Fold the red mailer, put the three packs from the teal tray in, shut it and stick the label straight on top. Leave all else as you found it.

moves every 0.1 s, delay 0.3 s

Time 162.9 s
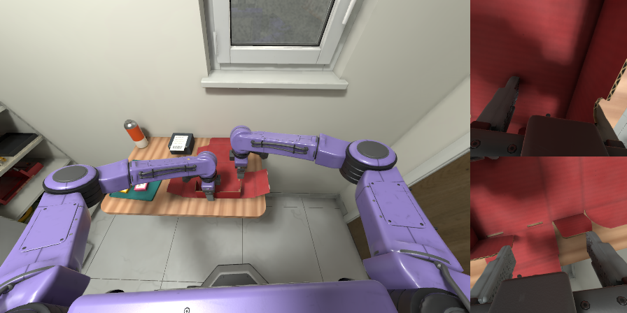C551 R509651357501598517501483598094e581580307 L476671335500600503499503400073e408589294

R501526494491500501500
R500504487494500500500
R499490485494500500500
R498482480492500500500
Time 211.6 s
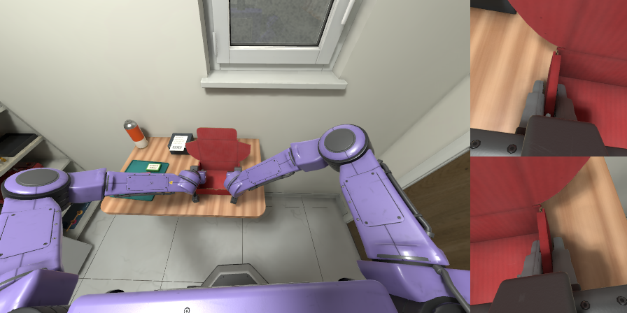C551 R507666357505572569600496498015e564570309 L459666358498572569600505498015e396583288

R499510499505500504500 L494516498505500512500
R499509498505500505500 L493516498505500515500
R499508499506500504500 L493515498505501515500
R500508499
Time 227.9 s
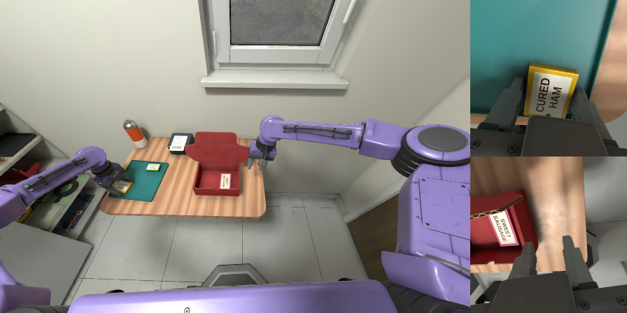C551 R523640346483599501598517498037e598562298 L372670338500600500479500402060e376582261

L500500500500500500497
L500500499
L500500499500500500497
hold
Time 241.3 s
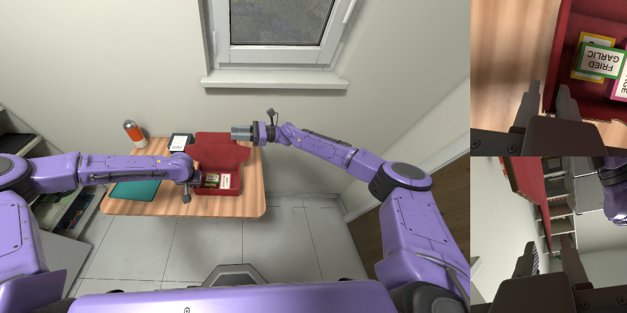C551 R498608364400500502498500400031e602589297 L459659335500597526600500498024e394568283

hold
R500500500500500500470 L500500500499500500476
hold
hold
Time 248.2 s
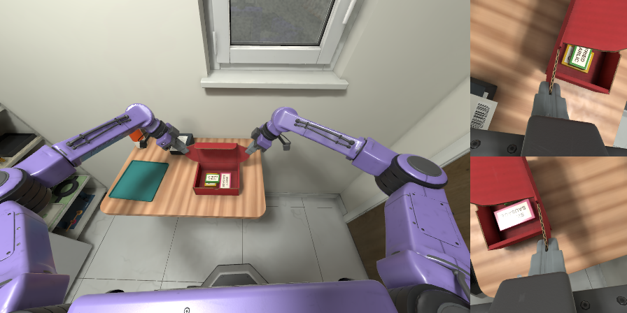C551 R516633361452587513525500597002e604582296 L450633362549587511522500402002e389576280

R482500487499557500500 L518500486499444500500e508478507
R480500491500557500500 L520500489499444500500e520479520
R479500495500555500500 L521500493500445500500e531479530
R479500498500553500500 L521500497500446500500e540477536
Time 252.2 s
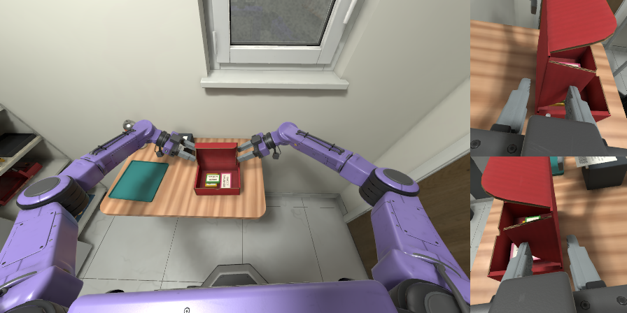C551 R505638360414551493492501600047e599595296 L461638361586550489488499401047e399591286

hold
hold
hold
R500500500500500500460 L501500500500500500460
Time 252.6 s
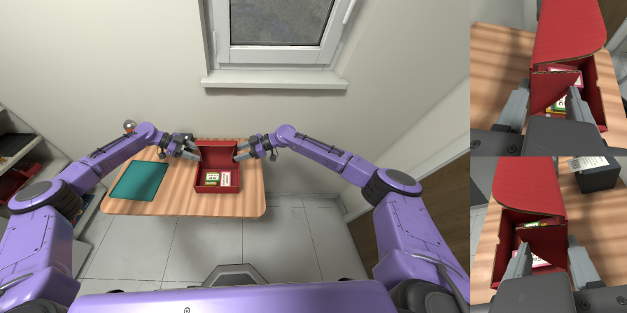C551 R502637361413550500501500600047e601595296 L464637362587550497497500400047e396591284

R500500504500500500460 L501500504500500500460
R499500507500500500473 L501500508500500500460
R499500506502500500500 L501500507502500500492
R499500503505501499500 L501500502505500500495
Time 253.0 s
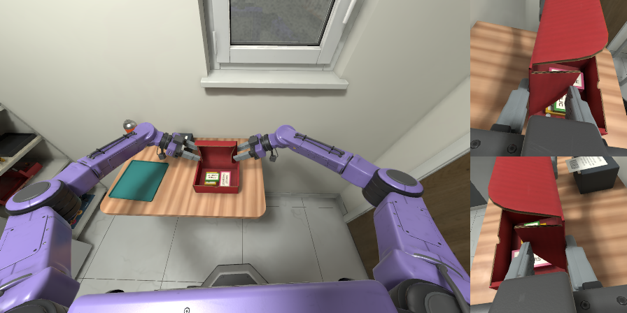C551 R502637361413550501502500600027e601595296 L464637362587550498498500400046e395591283

R499502494514501499500 L501501493514500500500
R499503487524501499500e523505483 L501502485524500500500
R499505480532501499500e529510476 L500505480532499499500
R499508478537501499500e529511474 L500507477537499499500
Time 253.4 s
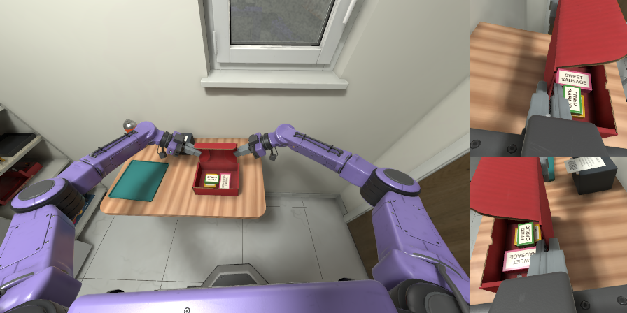C551 R502637362413550501501498600004e600595296 L464637363587550499498502400005e396591284

R499511478539501499500e526512474 L500510477539499498500
R499514478540501499500 L500513477540500498500
R499516479540501499500 L500516478540500498500
R499519480540501499500 L500518480540500498500
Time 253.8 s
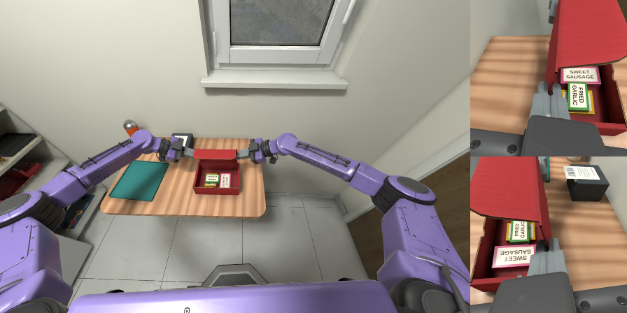C551 R502638358414548516501469595004e608597291 L464638359586548514498531405004e387593275

R498520483538500500500 L500519483538500498500
R498520485536500500500 L501520485536500498500
R499517490527500500500 L501516489527500499500
R499511494517501500500 L501510493516500499500
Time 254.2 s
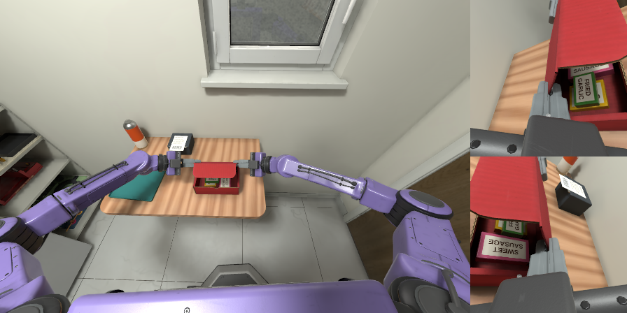C551 R502642351414537536501431572004e614601283 L464642352587537533498569428004e380598262

R499506497507501501500 L501505497507500499500
hold
hold
hold
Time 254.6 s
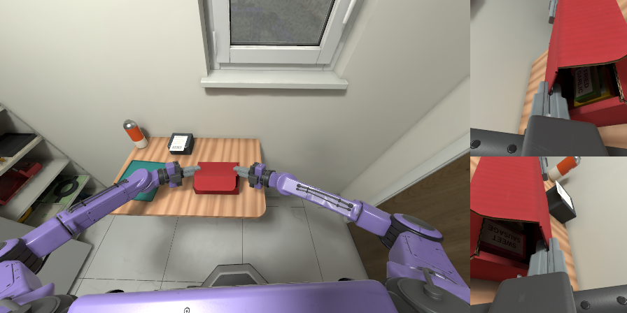C551 R502647348414524545500411545004e614616272 L464647348587524544498589455004e380606254

hold
R498497502493500501540 L501497502493500499540
R498493504485500501540e505463528 L501493504485500499540
R499489508475500501540e505447537 L501489507474500500540
R502486511467501501518e502444536 L499486510467500500521e501475524
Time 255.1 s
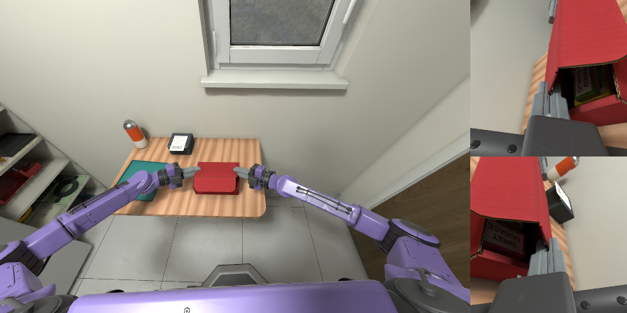C551 R502647347414522546500410543004e614618271 L464647348587523544498590457004e380607253

R506484512461501501500 L496483511461500501500e503473527
R511481510460501500500 L491481510461500501500
R524477502469501499500 L477478505469499502500
R535472493479501497500 L466476503480499504500
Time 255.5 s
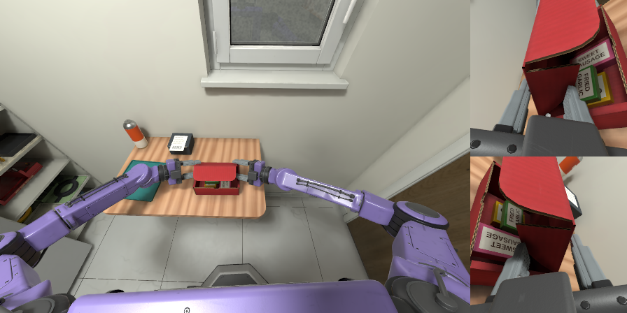C551 R501645349414531540501421561055e615605280 L464645349587531538499579438049e379602258

R530469487483503491500 L473478518482496511500
R517466486481505483500 L489482539479494519500
R504466489478507477500 L509489560473491526500
R499468492475508472500e478441524 L520496569470490530500
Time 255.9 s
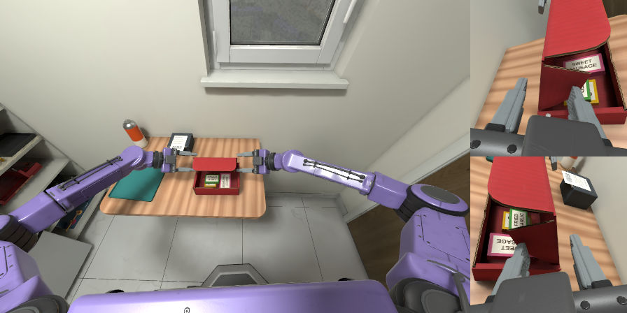C551 R507638350415544528502448586055e617593283 L459638351587544525498552414054e379594263

R497469493474509471500e468445527 L534508557474491529500
R492470492474508470500e456449531 L547522536480493525500
R478479493472505467500e432451540 L558535516486495520500
R461489495470501465500e404460547 L561543505489497516500
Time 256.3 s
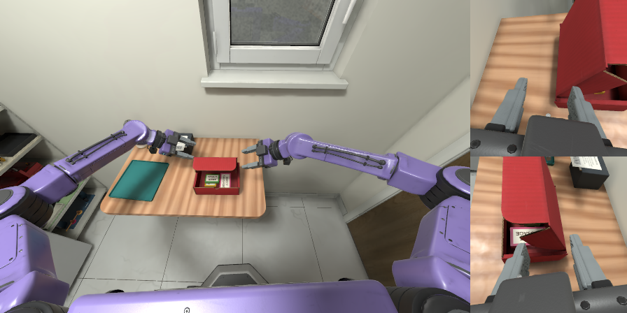C551 R511627347427565520499469595055e617576286 L458634366573566515496527404055e390585280

R448499498470498465500e383474545 L554540501492498512500
R444503500472496468500e375491534 L543534501494499509500
R447505500475495472500 L531524500496500506500
R455503498480495477500 L520513499
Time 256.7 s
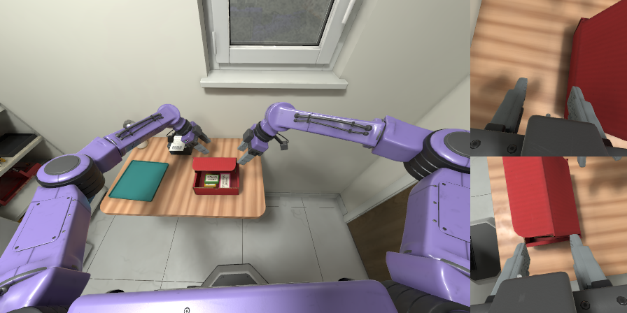C551 R506621345455589501500499600055e598561298 L473642376554584504498506400054e413582297

R463502498484496481500
R472501498488497486500
hold
L500501500
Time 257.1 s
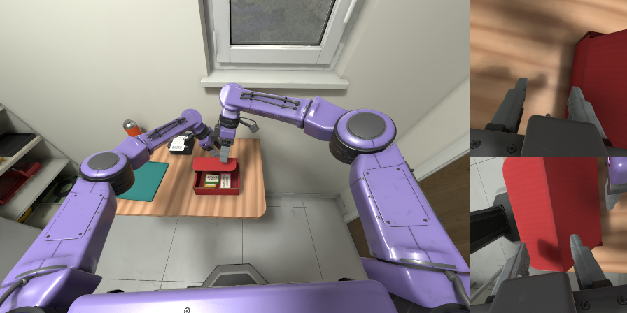C551 R490622345487595472500529596055e560560306 L485651375547588499498500400054e428585300

hold
hold
hold
R499512501500498500500 L498513498500498500500
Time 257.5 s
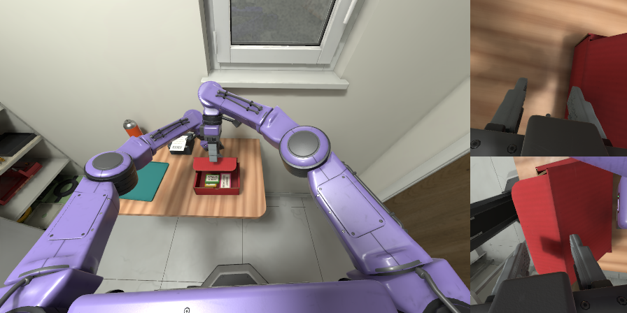C551 R483622344499592462502538592055e539567302 L486652375547588499498500400054e429585300

R498524502501497500500 L496523496500496500500
R499533503 L496525495
R500534505503498501500 L498516496
R500529507504499501500 L500507497
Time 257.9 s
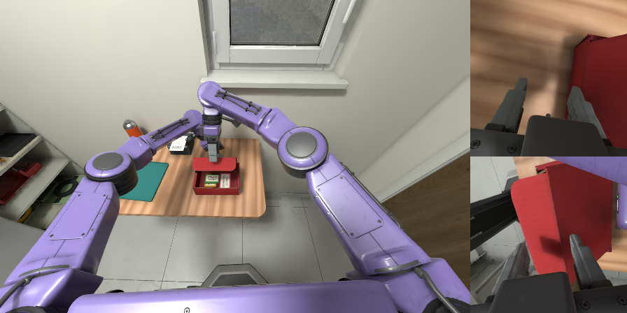C551 R483622345499592462502538592055e538568302 L486652375547588499498500400054e428585300

R500524507506499500500
R500520503511500500500
R500517497516500500500e535475509
R500517491522500500500e543465509
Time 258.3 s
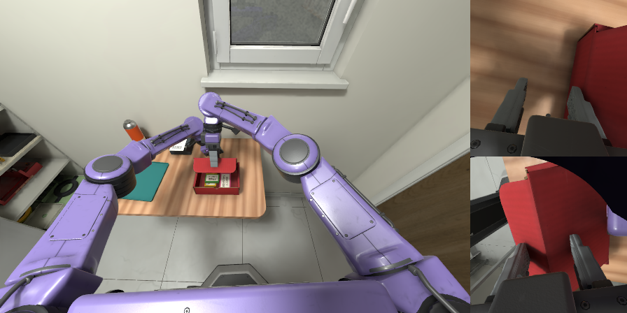C551 R483631345500593463499537593055e537572302 L485659374547588500501500400054e427587300

R500518488526500500500
R500520487529500500500
R500522487530500500500
R500523488531499501500
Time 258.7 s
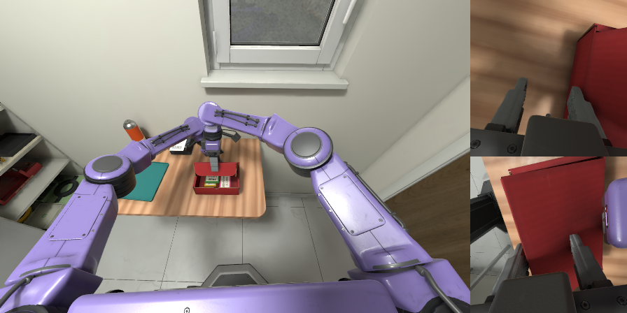C551 R483639346500597477499523597055e544568305 L485659374547589500501500400054e427588300

R500525490531499501500e493469488
R500523490523499501500 L500501500
R500519488505499501500
R500515486488499500500
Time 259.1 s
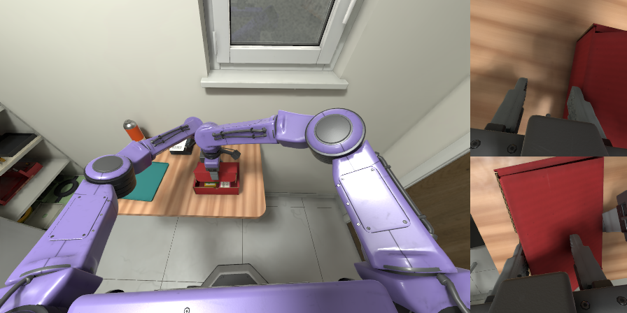C551 R482645342501600509500491600055e551556304 L485659374547589500501500400054e427588300

R500513487478500500500
R500512489477500500500 L497497502
R500513492481500500500 L490490506
R500513494486500500500 L475481509
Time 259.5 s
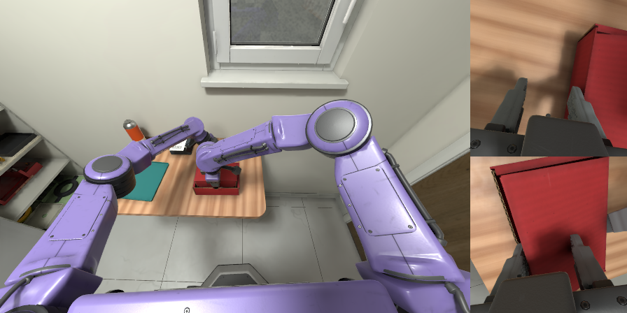C551 R483650339499597526499474597056e549552302 L485659374547588500501500400054e427588300

R500513496 L454472510e477491495
R500510498494500500507 L435466507499497498500
L426462499498490495500
R501500500 L429465492496480491500
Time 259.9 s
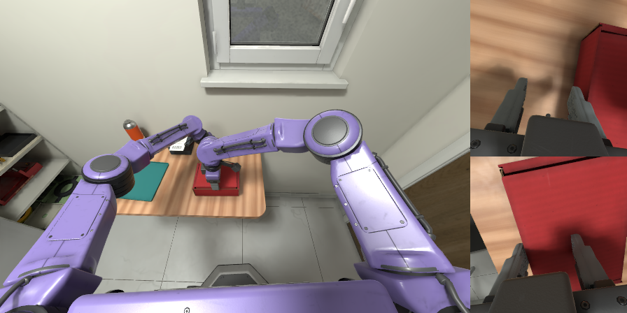C551 R482654336499600505499495600058e550559305 L482657375546589500501500400054e425587300

R503489500499502500500 L445472487493466486500
R511479502499511501500e515486499 L460482486490456481500e434494458
R528473507498527503500 L472490489488450477500e443500456
R545474512496543506500 L477495491487448475500e452504457
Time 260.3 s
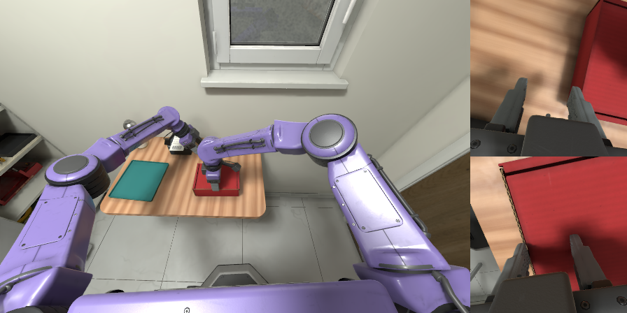C551 R483655335500600501499499600055e551561305 L462646376550587504510499400055e410582295

R557480515495554507500 L479498494487448473500
R562484516494559508500 L480501495488449472500
R563486517494560508500 L481504496489449471500
R559487516494558507500e547479484 L484505497490450470500
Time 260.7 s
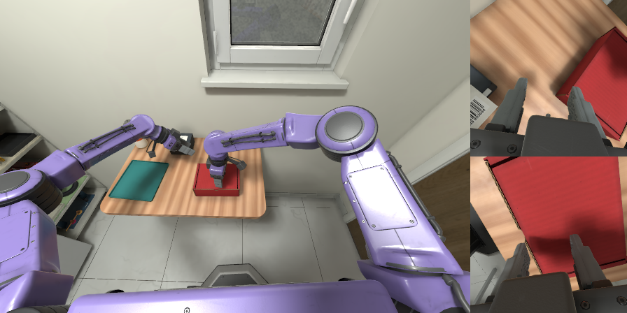C551 R489649337497600499521501598055e558555305 L450641372561576523555481418055e391581282

R552489514495550506500e539484485 L490506499491451469500
R539492510496539505500e529489488 L495507501492452468500
R524495507 L498507503494453467500
R511498504499511501500 L496509503496453466500
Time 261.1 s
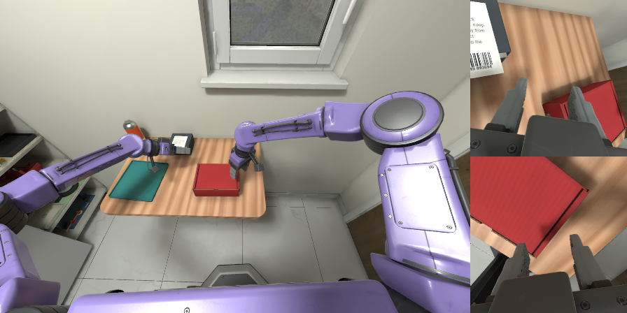C551 R509644342487599498575511565055e574547301 L444642371562561550579452462055e381581269

R504500501 L490511504499453466500
L481513504501454467500
L470515504503455467500
L463515504505458469500
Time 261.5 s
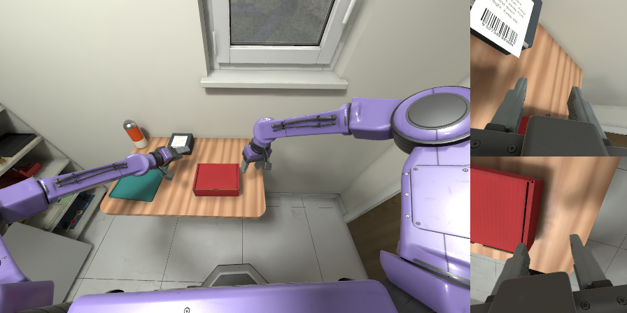C551 R518642345482598500592516536055e582544298 L443644371548546575564424505055e379577268

L461514504506463473500
L467511503506472479500
L479507501504483487500
hold
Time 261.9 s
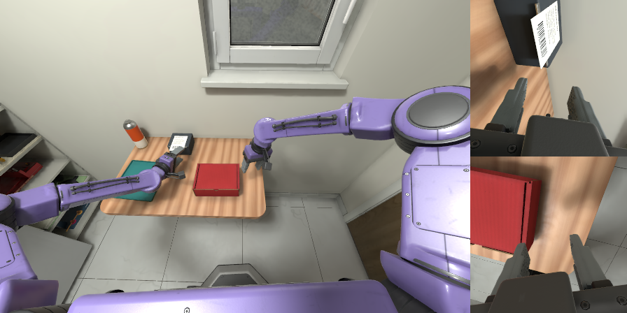C551 R519642345483599500592516535055e582544298 L436649372520532593525407526055e381582270

L496500500
hold
hold
L499502513500499500473
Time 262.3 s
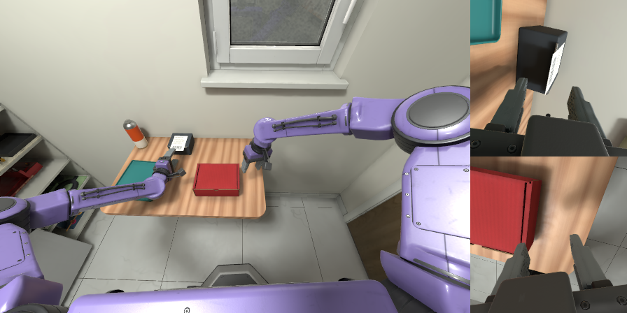C551 R519642345483599500592516535055e582544298 L428652373502525597500403525054e382586270

L498505526
L499505536500500501500
L500504537500500501500
L501501527
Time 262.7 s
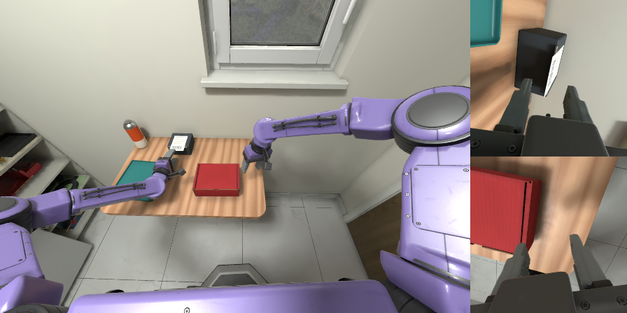C551 R519642345483599500592516535055e582544298 L427652375501524597500403524029e383587271

hold
hold
hold
hold
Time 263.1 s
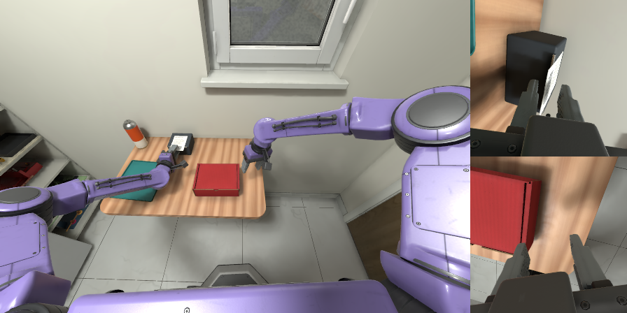C551 R519642345483599500592516535055e582544297 L427653385501524597500403524027e388588277

hold
L500500500500500500472
hold
hold
hold
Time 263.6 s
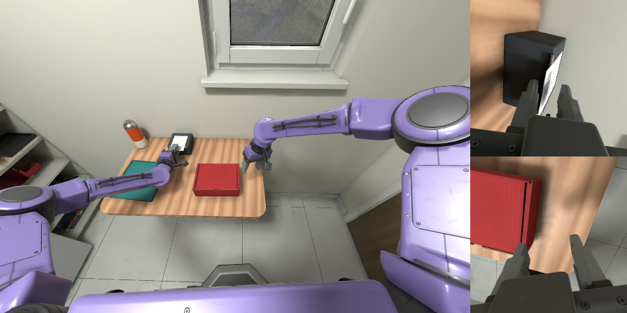C551 R519642345483599500592516535055e582544298 L427653386501524597500403524027e389588278

hold
hold
hold
hold
L500493498
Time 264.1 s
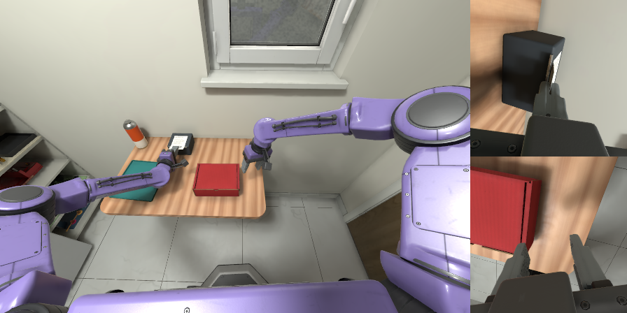C551 R519642345483599500592516535055e582544298 L427653386501524597500403524000e389588278

L500482496
L502463490500503500500e482483482
L507451483500507500500
L521454477500517500500
L535468473500528501500
L545484470499537501500
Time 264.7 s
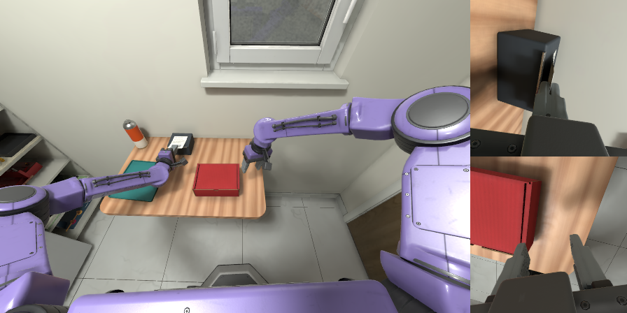C551 R519642345483599500592516535055e582544297 L427649384501524597500403524000e387585276

L548494470499540501500
L539500473498534501500e490522478
L528503479499525502500
L518504485499518502500
